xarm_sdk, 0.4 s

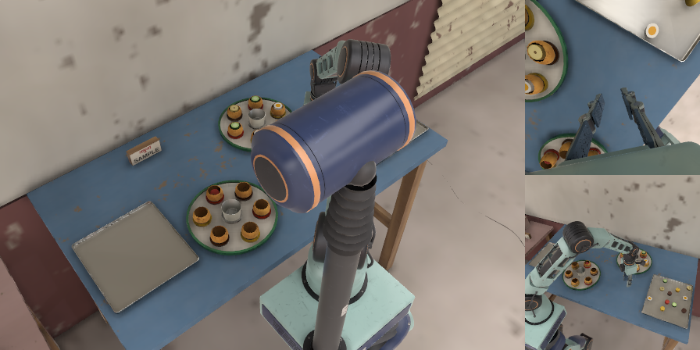R 437 -331 91, 0 1 -100, -75 -66 -1, 40. Base. Camera -346 497 1217, 52 -41 -75, -63 -78 -1
arm.set_servo_cartesian([437.3, -331.1, 90.6, -179.7, 0.4, -48.6])
arm.set_gripper_position(245)
base.move(0.0, 0.0, 0.0)

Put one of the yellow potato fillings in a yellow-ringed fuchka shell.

arm.set_servo_cartesian([412.5, -429.6, 90.4, -179.8, 0.2, -48.6])
base.move(0.0, -0.2, 0.0)
